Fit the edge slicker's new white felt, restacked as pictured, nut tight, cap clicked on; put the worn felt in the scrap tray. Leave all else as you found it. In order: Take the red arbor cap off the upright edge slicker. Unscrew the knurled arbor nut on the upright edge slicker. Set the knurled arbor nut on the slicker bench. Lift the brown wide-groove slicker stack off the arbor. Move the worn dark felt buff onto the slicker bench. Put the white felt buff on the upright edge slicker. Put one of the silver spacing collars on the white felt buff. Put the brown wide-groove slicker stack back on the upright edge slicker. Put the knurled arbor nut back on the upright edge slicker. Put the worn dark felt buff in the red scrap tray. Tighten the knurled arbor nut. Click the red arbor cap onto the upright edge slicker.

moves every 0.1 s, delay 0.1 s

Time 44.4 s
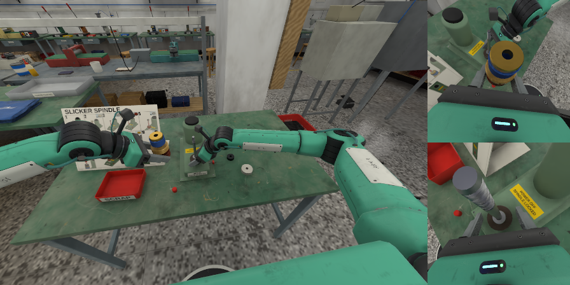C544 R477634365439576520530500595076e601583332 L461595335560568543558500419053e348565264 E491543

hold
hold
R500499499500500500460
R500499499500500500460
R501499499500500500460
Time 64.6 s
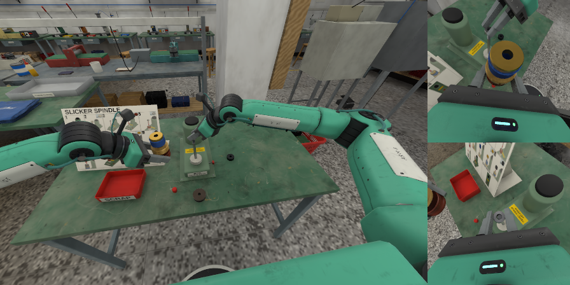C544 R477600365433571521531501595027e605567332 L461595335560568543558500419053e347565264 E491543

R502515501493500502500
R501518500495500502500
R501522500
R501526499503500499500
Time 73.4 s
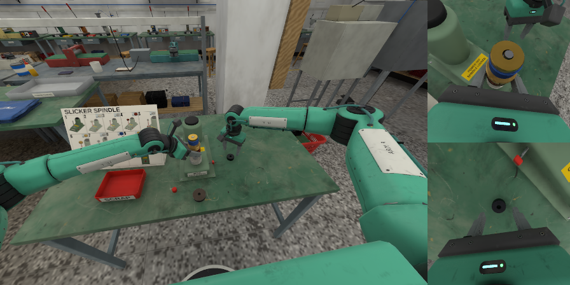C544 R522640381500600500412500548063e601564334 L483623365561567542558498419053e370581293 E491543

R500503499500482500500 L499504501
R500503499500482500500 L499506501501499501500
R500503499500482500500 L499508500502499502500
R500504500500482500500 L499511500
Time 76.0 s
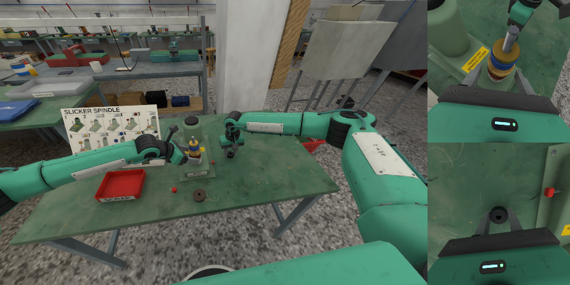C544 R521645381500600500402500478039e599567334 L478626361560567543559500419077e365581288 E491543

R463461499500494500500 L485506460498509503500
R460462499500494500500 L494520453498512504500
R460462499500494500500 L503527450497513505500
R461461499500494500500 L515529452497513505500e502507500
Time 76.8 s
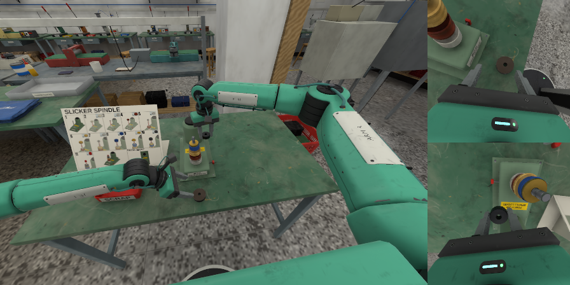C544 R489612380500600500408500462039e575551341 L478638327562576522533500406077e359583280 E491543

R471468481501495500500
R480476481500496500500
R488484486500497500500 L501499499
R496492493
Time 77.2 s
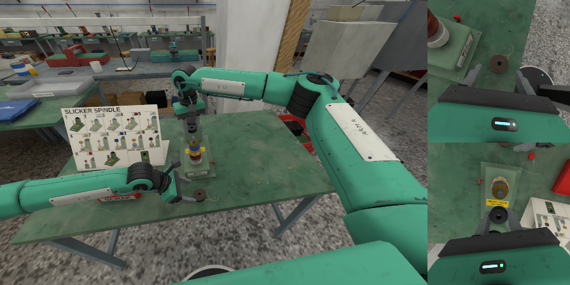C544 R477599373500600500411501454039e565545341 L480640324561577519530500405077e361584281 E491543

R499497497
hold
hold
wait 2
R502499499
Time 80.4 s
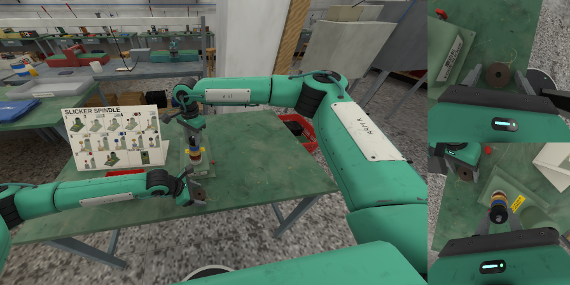C544 R479607364500600500429500570039e570544341 L489651327561577519530500405077e369592287 E491543

R500496499500522500500
R500495499
hold
hold
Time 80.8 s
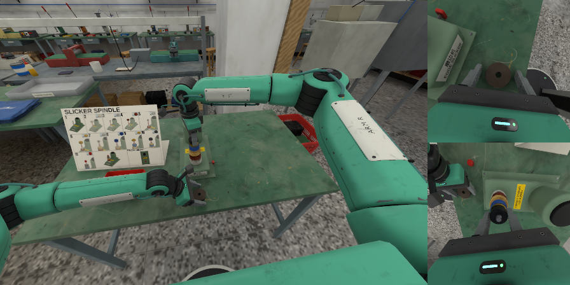C544 R479606364500600500461500592039e569543340 L489651327561577519530500405077e369592287 E491543

R500495499500500500511 L500499498501500500460
L500499498501500500460
L501500499500500500460
L501500500500500500490
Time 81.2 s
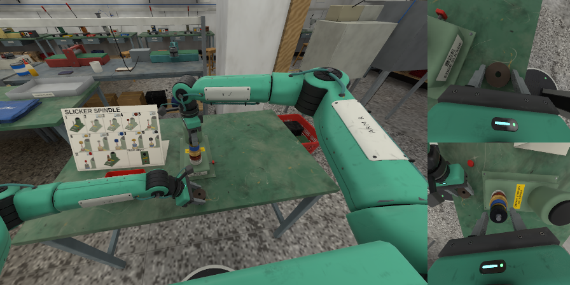C544 R479605364500600500461500592050e569542341 L489651326561576520530500405055e369592287 E491543

R504501502 L501496500500500500490
R508500508 L501488500500500500490
R503500507 L496480500500499500500
R492499498 L488476501500497501500
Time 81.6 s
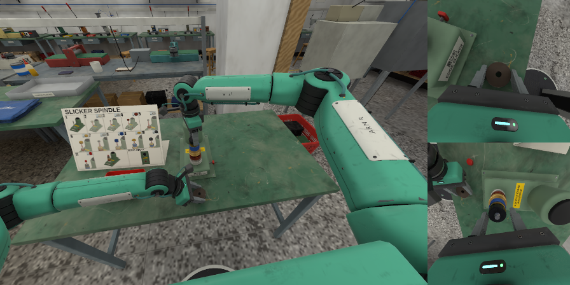C544 R480606366501600500461500592050e570543340 L489649327562576520530500405054e369592287 E491543

R481499495 L474478503500493500500
R477500499501500501500 L460484506500490500500e474484474
R479500506 L451488508500488499500e471483467
R484500516 L448490510500487500500e472484464
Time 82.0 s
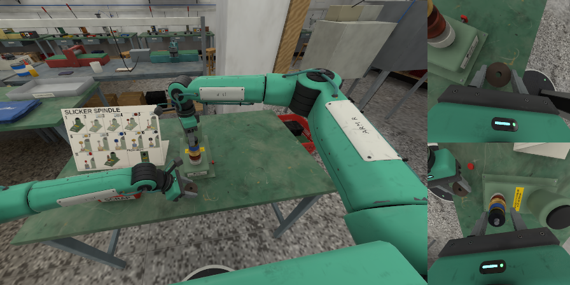C543 R474606365501600499461501592052e564543341 L478641329559577525539500408054e360586281 E491543

R493500523 L448492509500486500500e475486462
R502500524 L448492509500486500500
R511500518 L450492508500486500500
R520500513 L450493507500486501500
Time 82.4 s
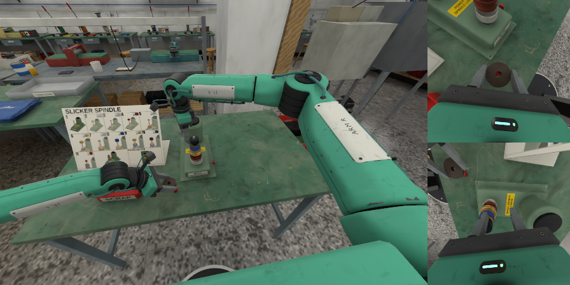C544 R470606372500600499462500592050e559544341 L456637333553576537557500418054e350579264 E491543

R525500508 L448495507500486501500
R525500503 L448497507500486500500
R522500496500499499500 L448498507500486500500e492488472
R519500486 L447499507500487500500e493488474
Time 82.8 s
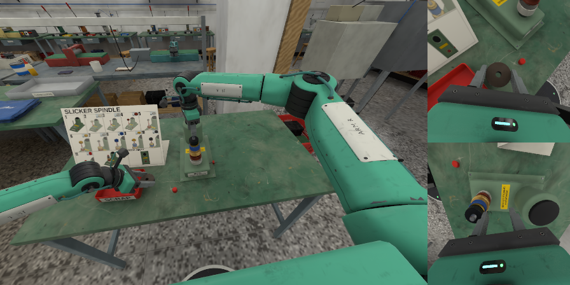C544 R478606377499600501462499592048e566545341 L433635336544577547573499432054e343574247 E491543

R513500479 L448500507500487500500e495492477
R506500476 L448502507500486501500e496493480
R497499478 L456501506501488501500
R487499481 L470501504501492500500
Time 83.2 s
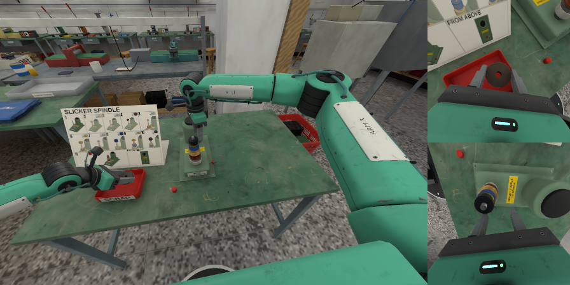C544 R484606372500600501461499592050e572544341 L409636341534577554585499448054e340570236 E491543

R480499486 L483501502500496500500
R477499491 L493500501
R478499497
R480499505
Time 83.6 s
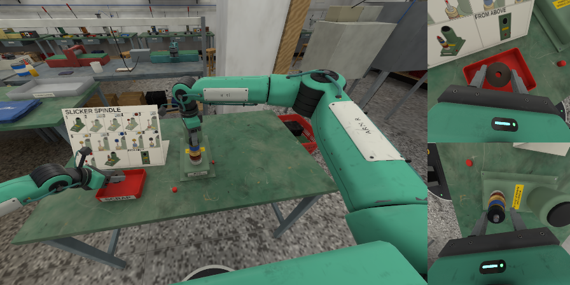C543 R477606365501600500461500592051e567544342 L401637342530577557589500454054e340569233 E491543

R486499510
hold
L502498500
hold
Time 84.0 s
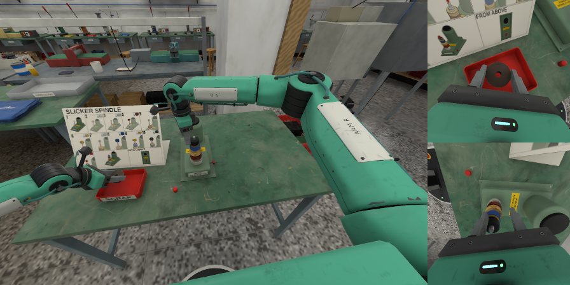C543 R471606367500600499461501592050e562545341 L401637342530577557589499454054e340569233 E491543

hold
hold
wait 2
L502499500
hold
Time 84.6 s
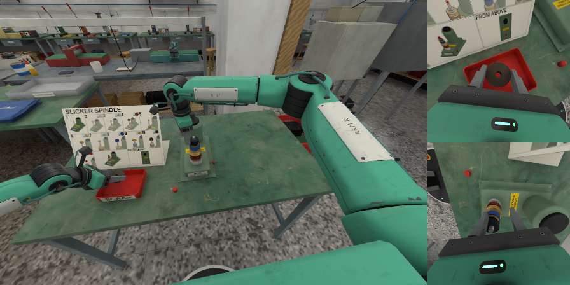C543 R471606367500600500461500592050e562545341 L401636342530577557589500454054e340569233 E491543

L502498499
L502498499
R503499502 L502500499
R501499509 L502508499
R500499517 L501517499
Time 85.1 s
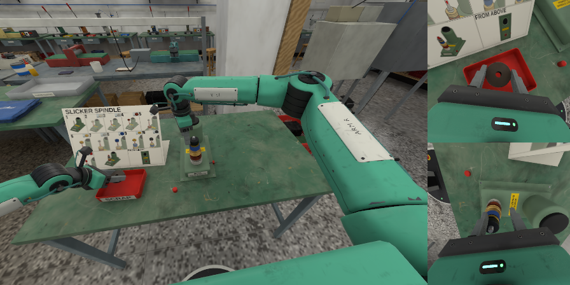C543 R471606368500600500461500592050e562545342 L401637342530577557589500454054e340569233 E491543

R506500521 L501526500
R514500519 L502530499
R522500514 L502522499
R526500508e513498500 L502511498
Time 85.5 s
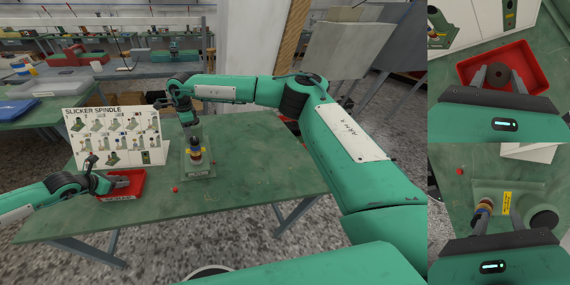C544 R473606375499600500462500592049e561546341 L402649342530577557589499454054e341572235 E491543

R526500500 L501503498
R523500495
R514500492
L501499499
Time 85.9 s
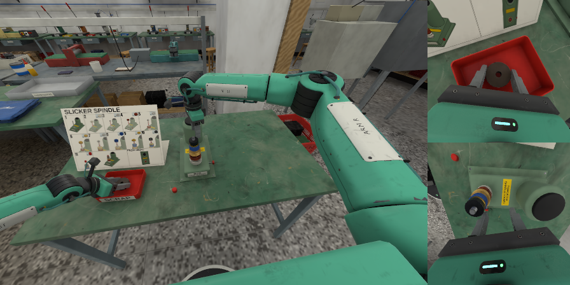C544 R481606376500600501461499592050e568544341 L401650342530577557589500454054e340573235 E491543

hold
hold
R504499490 L501499499500500500516
R507499482
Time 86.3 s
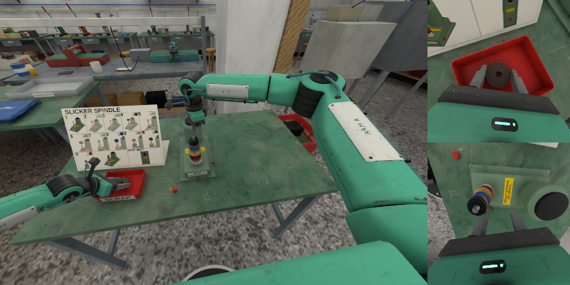C544 R482607376500600501461500592049e569544341 L401650342530577557589500454054e341573236 E491543

R503499477
R495499477
R485499481
R479499487 L499499499
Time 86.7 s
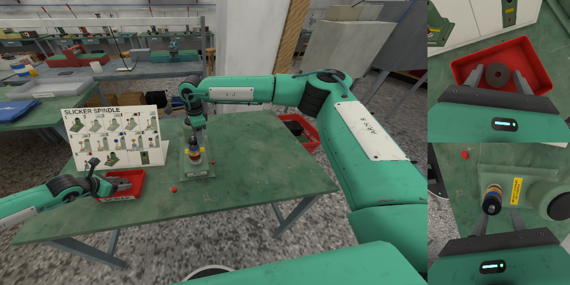C544 R482607368501600500460500592050e571543341 L401650342530577557589500454070e340573236 E491543

R477499493 L498494496
R479499499 L497486491
R482499508 L495477484
R487499517 L496472479500501500500
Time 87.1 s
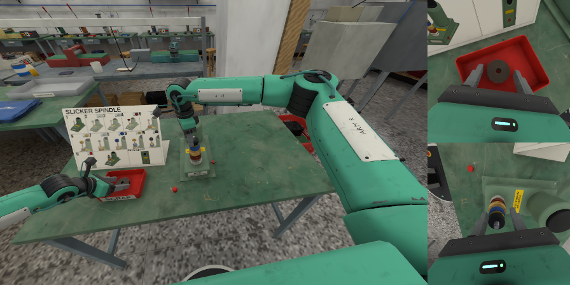C543 R473607365501600499461501592051e565544342 L400646340530576557589500454070e340572234 E491543

R495499522 L507475481500504500500
R502499523 L522481487501507499500
R511499520 L539486492501511499500
R520499517 L549491495502514499500
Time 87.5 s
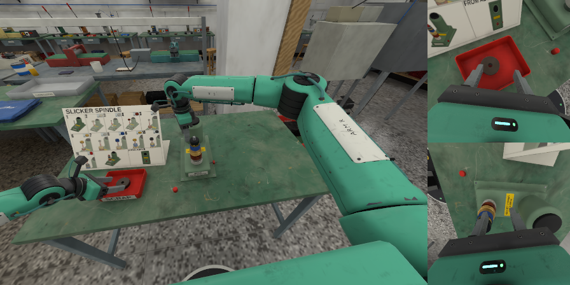C543 R471607373500600500462500592049e560545342 L405637333534576556586499448070e340567226 E491543

R524500513 L556494496502515499500e503507529
R523500509 L557497495502515499500
R520499502 L555502495502515498500
R519499495 L553507495501515498500
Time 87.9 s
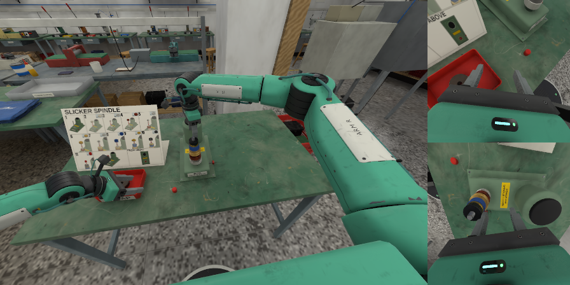C544 R478607379500600500461500592050e564546342 L427635331547574549572500430070e340570236 E491543

R517499488 L552508495501515498500
R513499483 L549508495502514499500
R508499479e510495498 L538507496502511499500e510510529
R503499478 L524504497501507499500
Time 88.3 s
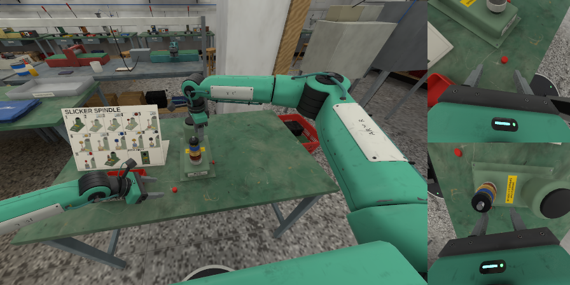C544 R484607373500600500461500592050e572545341 L449639328558571539555500417070e344578250 E491543

R495499480 L511501498
R488499483 L504500498500501500500
R483499487
R483499491
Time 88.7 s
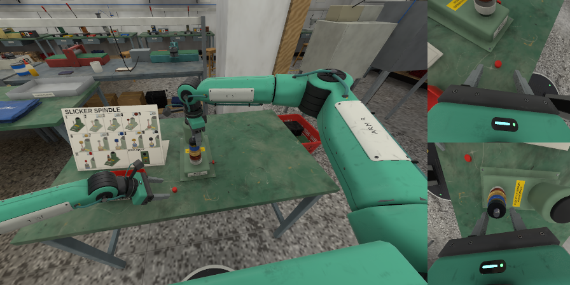C544 R481607365500600500461500592050e572543341 L453640328561571536551500414070e346579255 E491543

R494501495
R506502499
R509501500
hold
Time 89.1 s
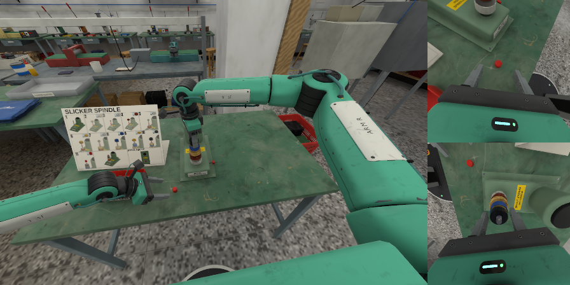C544 R479608364500600500461500592050e570543341 L453640328561571536551500414070e346579255 E491543

hold
hold
hold
hold
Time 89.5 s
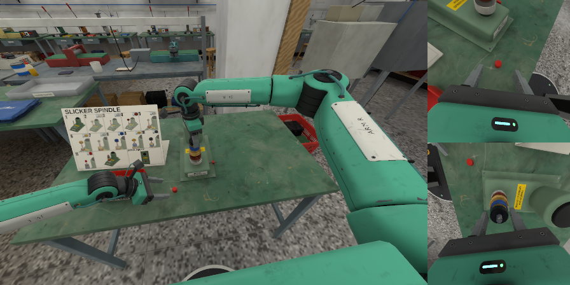C544 R480608364500600500461500592050e570544341 L453640328561571536551500414070e346579255 E491543

L501499499
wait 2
R501499499500500500460 L501499499500500500473
R501499499500500500460
R501499500500500500460
R501499498500500500490
